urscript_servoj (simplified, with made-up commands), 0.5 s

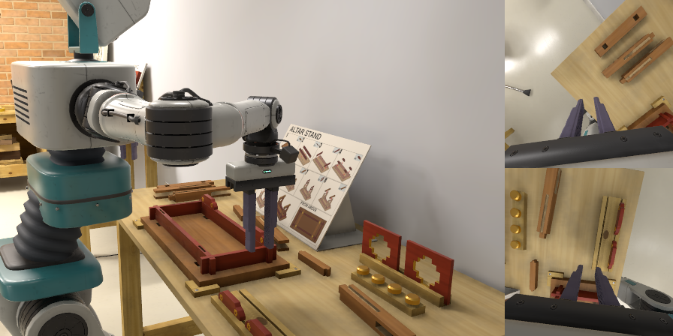R joints 73 96 -74 134 -89 88 -46, 287 -381 124, 0 0 -100, -99 11 0, 30. L joints 103 95 -95 125 -86 97 -100, 310 420 157, 0 0 -100, 76 -64 0, 25. Torso joints 338. Base. Camera -246 -1159 494, 54 81 -22, 84 -55 1
right: servoj([1.2730, 1.6753, -1.2852, 2.3363, -1.5514, 1.5407, -0.7950])
right: rq_move(195)
left: servoj([1.8024, 1.6611, -1.6667, 2.1781, -1.5072, 1.6922, -1.7488])
left: rq_move(205)
set_torso([0.338])
set_base([0.000, 0.000, 0.0000])

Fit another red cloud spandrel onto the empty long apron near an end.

right: servoj([1.2745, 2.0381, -1.4368, 2.2609, -1.5500, 1.3904, -1.2295])
left: servoj([1.8010, 1.6602, -1.6681, 2.1790, -1.5096, 1.6906, -1.7474])
set_base([0.000, 0.000, 0.0002])
